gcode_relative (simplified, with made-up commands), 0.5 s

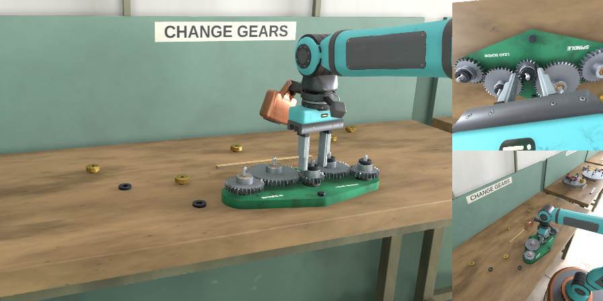R 428 -12 67, 0 0 -100, 0 100 0, 41. Base. Camera -344 660 408, 82 -49 -30, -51 -86 2

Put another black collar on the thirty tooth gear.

G91 G1 X0.4 Y1.1 Z15.4 A0.0 B0.0 C0.0 S47.6
